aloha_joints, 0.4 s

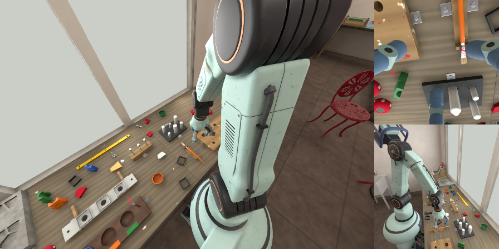R joints 33 6 138 6 30 -87, 253 -169 155, 0 -1 -100, 65 76 -1, 71, tips 0 -44 146, 37 21 146, -38 22 147. Torso joints 298. Base. Camera 24 155 725, 44 -45 -78, -72 -70 0
[0.570, 0.104, 2.416, 0.105, 0.525, -1.517, 0.50, 0.000, -0.044, 0.146, 0.037, 0.021, 0.146, -0.038, 0.022, 0.147, 0.298, 0.000, 0.000, 0.000]

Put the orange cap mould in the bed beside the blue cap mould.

[0.277, 0.130, 2.430, 0.071, 0.474, -1.255, 0.50, 0.000, -0.044, 0.147, 0.038, 0.022, 0.147, -0.038, 0.022, 0.147, 0.298, 0.000, 0.000, 0.000]
